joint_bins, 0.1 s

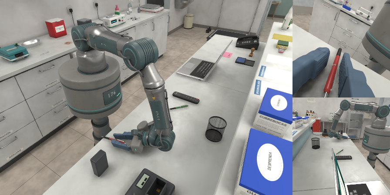R joints 14 79 82 -28 91 -16, 348 -204 923, -93 -25 -26, -29 95 11, 23. Torso joints 371. Camera 802 -647 1613, -43 68 -59, 84 54 0

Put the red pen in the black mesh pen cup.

128 129 127 128 128 128 65 128
